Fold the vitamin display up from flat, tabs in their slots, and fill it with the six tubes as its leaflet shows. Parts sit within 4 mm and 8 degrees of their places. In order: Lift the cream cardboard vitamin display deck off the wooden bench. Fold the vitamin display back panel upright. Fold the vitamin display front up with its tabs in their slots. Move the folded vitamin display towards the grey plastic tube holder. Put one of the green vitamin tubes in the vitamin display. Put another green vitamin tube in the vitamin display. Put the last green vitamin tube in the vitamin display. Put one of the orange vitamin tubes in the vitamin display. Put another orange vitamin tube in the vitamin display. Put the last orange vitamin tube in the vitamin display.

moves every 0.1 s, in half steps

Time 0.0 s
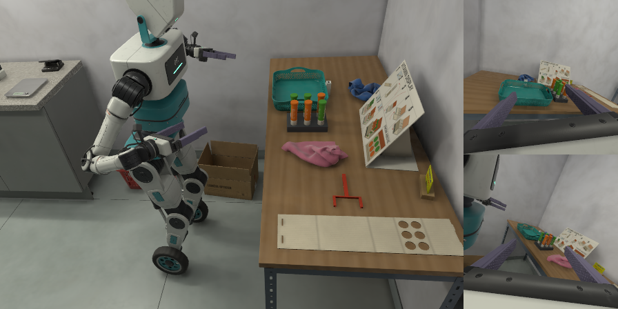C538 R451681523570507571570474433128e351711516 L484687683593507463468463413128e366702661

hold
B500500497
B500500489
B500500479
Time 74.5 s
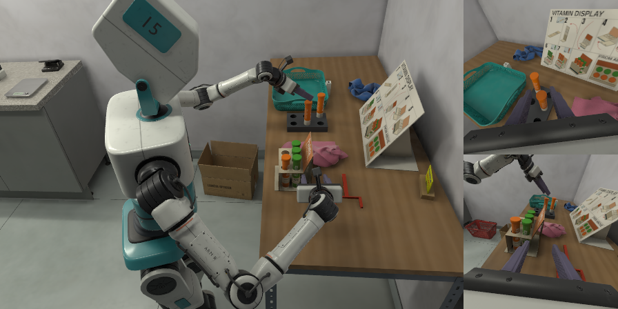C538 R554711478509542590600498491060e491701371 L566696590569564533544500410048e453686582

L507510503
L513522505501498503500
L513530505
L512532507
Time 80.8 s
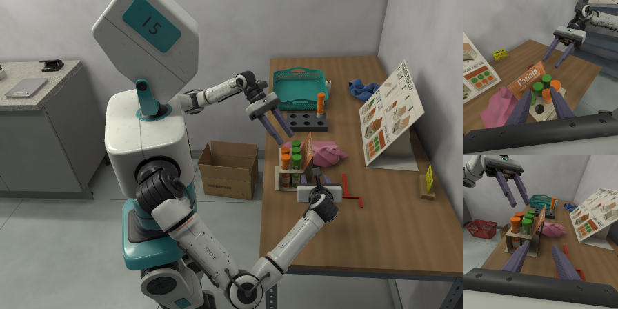C538 R554711478509542590600498491060e491701371 L536697517554565446429500430048e443692583

L555490595500460500500
L563500607500456500500
L565500612500454500500e499498504
L562500613501452498500e507500499
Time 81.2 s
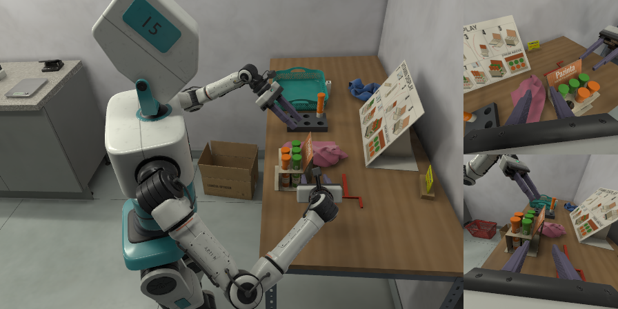C538 R554711478509542590600498491060e491701371 L550696541568565466456499410048e442690585

L562500613501452498500
L562498615501452498500
L560500614500452500500
L560500614500452500500
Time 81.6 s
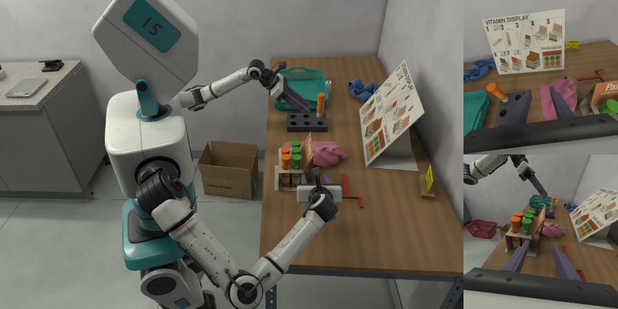C538 R554711478509542590600498491060e491702371 L563696566576565492491499400048e446688584

L560500613503452499500
L558500614503450499500
L555500610503452499500
L550500600503458499500
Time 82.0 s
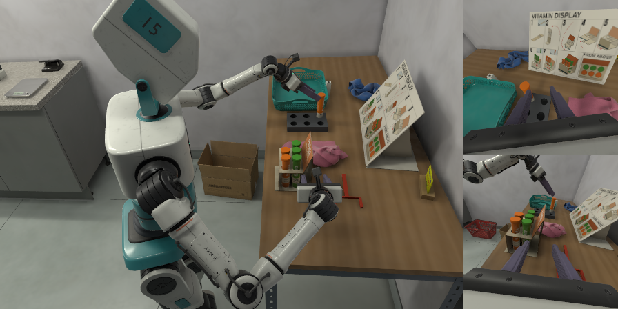C538 R554711478509542590600498491060e491702371 L576697591573565520527499404048e457685580

L542500584501464498500
L530500559501472498500
L519498538503482499500e522476494
L510498519e507480503
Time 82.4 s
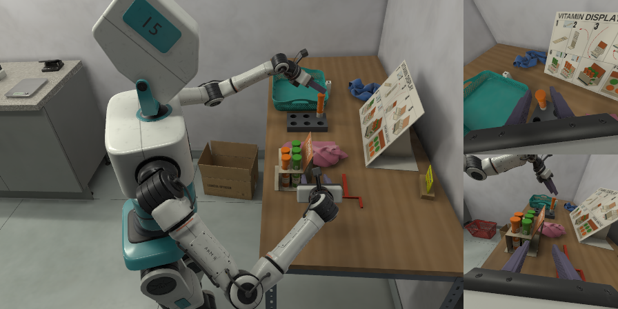C538 R554711478509542590600498491060e491701371 L582696603569565533543500410048e465679577

hold
hold
L501502498500498500500
hold
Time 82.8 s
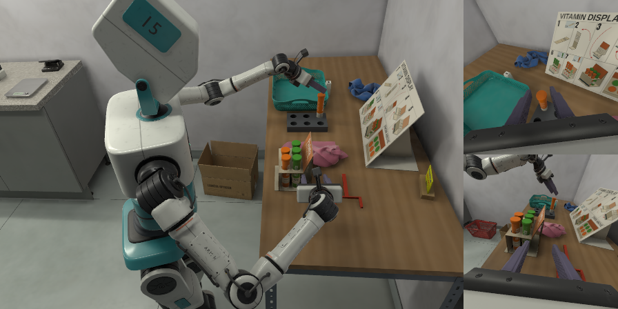C538 R554711478509542590600498491060e491701371 L582697603569564534544500410048e465678577

L500500500500500500500
L500500500
L505510504
L510522506
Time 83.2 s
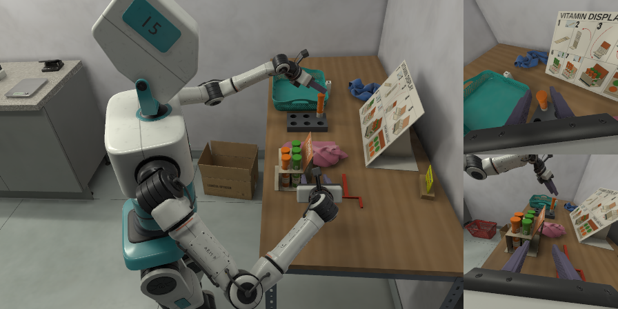C538 R554711478509542590600498491060e491701371 L583698604569564534544500410048e465678577

L512530507e503500499
L512532507e499494504
L508528507
L503522503500502500460
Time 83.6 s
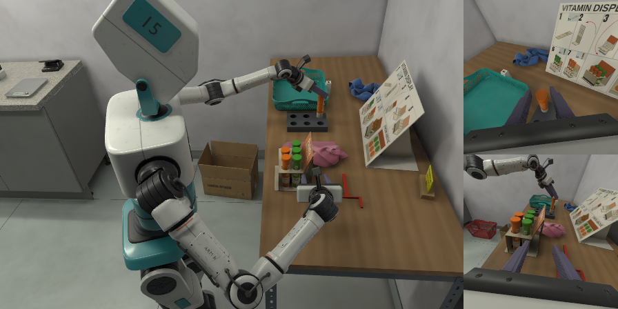C538 R554711478509542590600498491060e491701371 L585705605569564534544500410048e466678576

L502514501500502500460
L502504501500500500460
L501500498500500500460
hold
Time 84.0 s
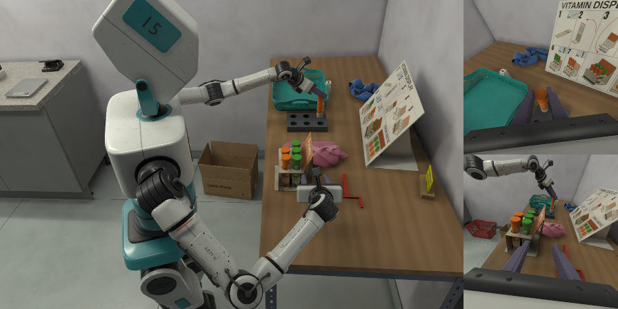C538 R554711478509542590600498491060e491701371 L586706605569564533543500410032e466678576

hold
L500498500
L500482500
L500460500
L500438500
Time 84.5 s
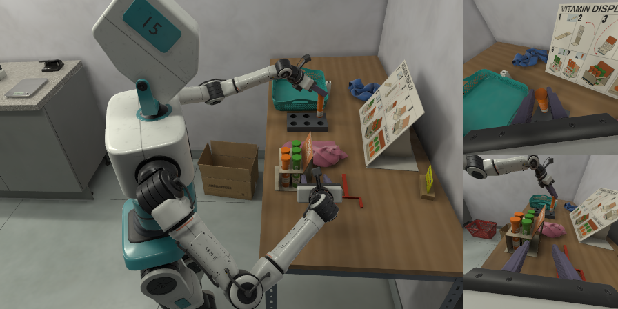C538 R554711478509542590600498491060e491701371 L586703605569564533543500410032e466677577

L495424496500502500500
L482414475499514497500
L465412454500528496500
L444430430499542493500
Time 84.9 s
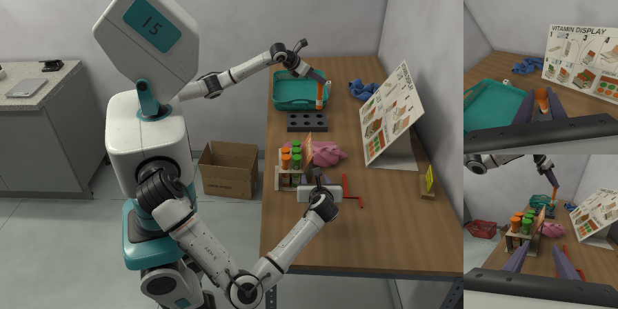C538 R554711478509542590600498491060e491701371 L581683600573563526534499406032e464672581

L428454411497550492500
L420474399497554492500
L418486394499554493500
L414494392499554493500
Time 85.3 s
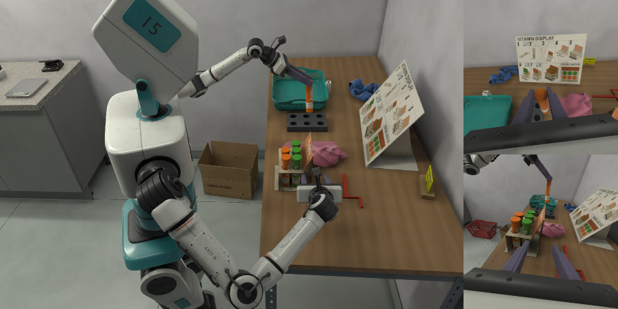C538 R554711478509542590600498491060e491701371 L567676582581559499500497400032e446676591

L412496391497554492500
L413500390497552492500e434514514
L415504389499552493500
L421508384497554492500
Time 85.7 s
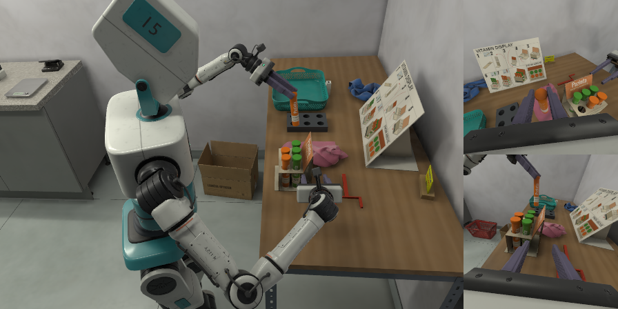C538 R554711478509542590600498491060e491702371 L545676555576553463458498409032e431678595

L428510383497552492500
L446516388497546492500
L466522398498540495500
L481520423498530495500
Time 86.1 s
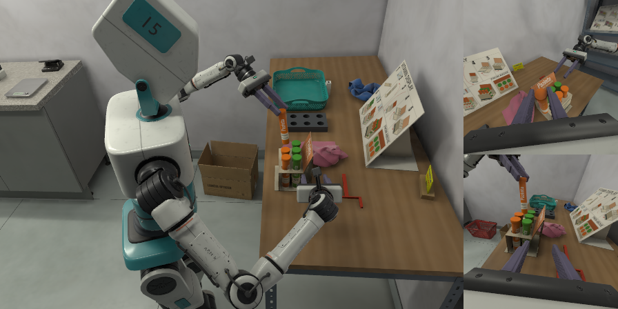C538 R554711478509542590600498491060e491702371 L532679531561549438429499430032e429683593

L492512451497520497500
L494506476498510499500
hold
hold
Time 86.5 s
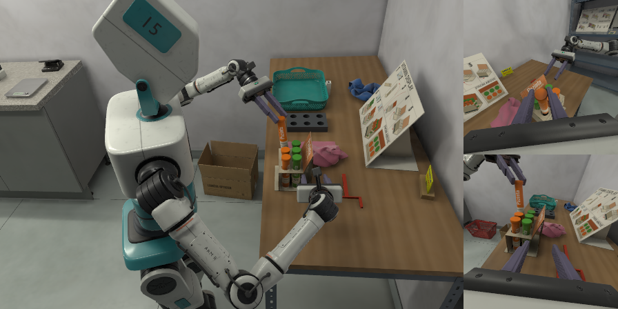C538 R554711478509542590600498491060e491702371 L531681524556547432423500436032e431686591

hold
hold
L502508501501500498500
L501516503501498498500
L497516503
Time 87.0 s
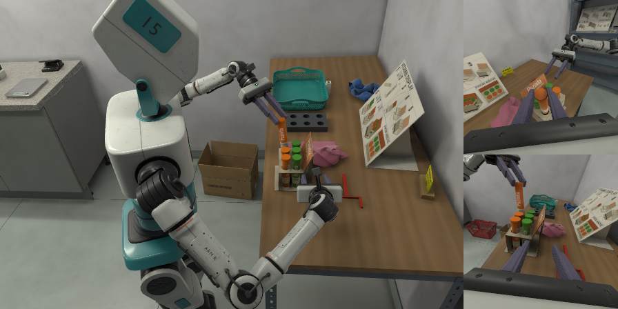C538 R554711478509542590600498491060e491702371 L531682524556547432423501436032e430686591

L496512505
L499512504
L503514499502500501500
L511524489510500508500
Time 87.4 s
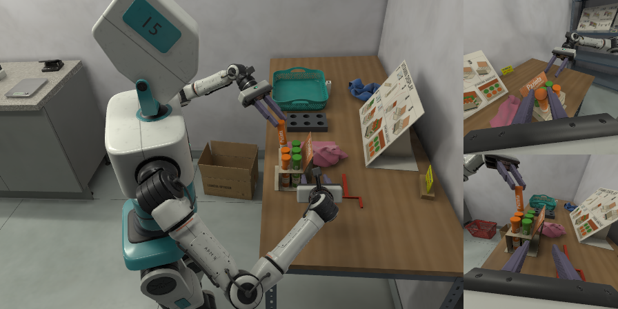C538 R554711478509542590600498491060e491702371 L531685525557546432423501436032e428687591

L519536480516500513500
L520550478519500516500
L516560481519500516500
L511560489513500510500
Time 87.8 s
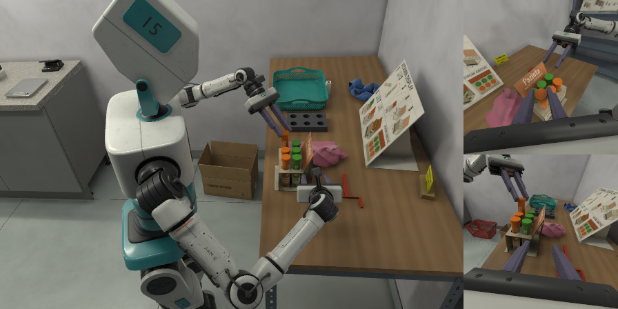C538 R554711478509542590600498491060e491702371 L535696520550562440423501436032e439687588

L504556495505498504500
L501540498
L500524500500500500510
L500510500500500500509
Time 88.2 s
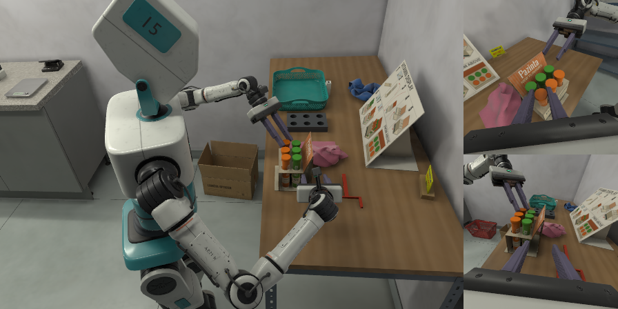C538 R554711478509542590600498491060e491702371 L536705520550564442423501436032e438690587

hold
hold
hold
hold
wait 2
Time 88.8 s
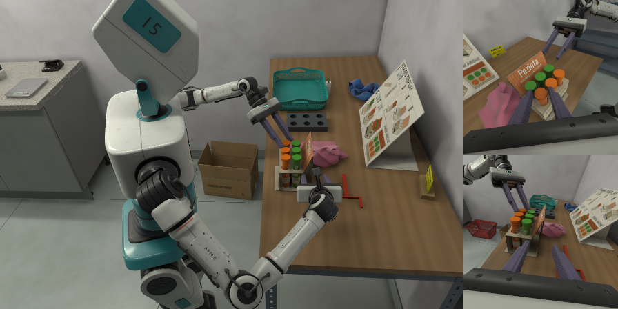C538 R554711478509542590600498491060e491702371 L536706519550564442423501436041e438690587

R498494488500500500520 L497486503
R497488475 L495470507500500500539
R496482462 L489454511
R496480455 L484442517
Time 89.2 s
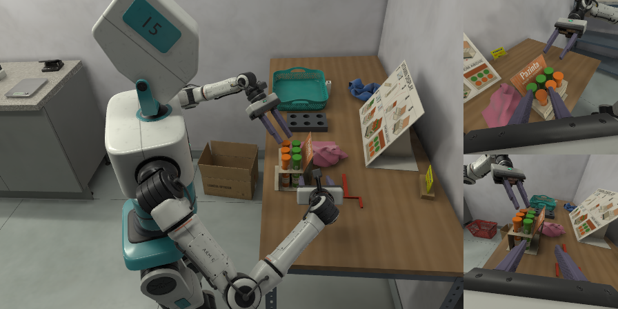C538 R553709474509542590600498491075e489700368 L535702521550564442423501436041e438687588

R496482462 L475436529
R497488475 L468434537
R499494487 L467438539
L471444536e486476514
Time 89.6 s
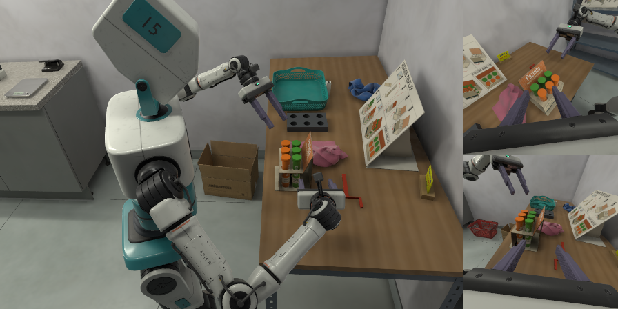C538 R552705467509542590600498491080e488698363 L528686529550564442424501435071e434680593

R500500500 L477458525
L485474516
L494486509
hold
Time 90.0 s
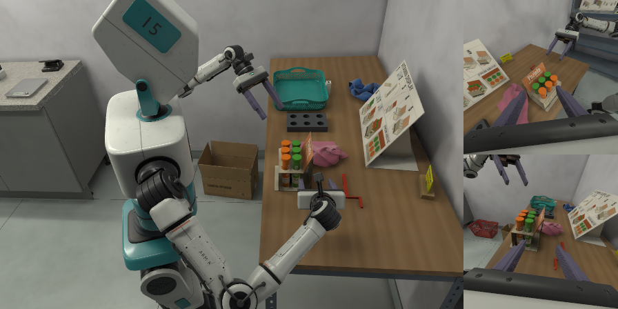C538 R552705467509542590600498491080e488698363 L524679533550564442424501436080e432677595

hold
hold
hold
hold
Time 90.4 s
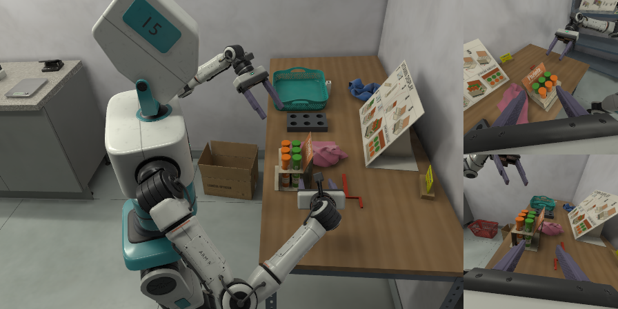C538 R552705467509542590600498491080e488698363 L524679533550564442423501436080e432677595

hold
hold
hold
hold
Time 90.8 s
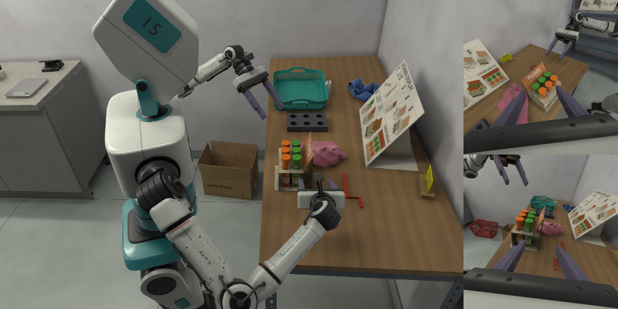C538 R552705467509542590600498491080e488698363 L525679533550564442423501436080e433677595

done
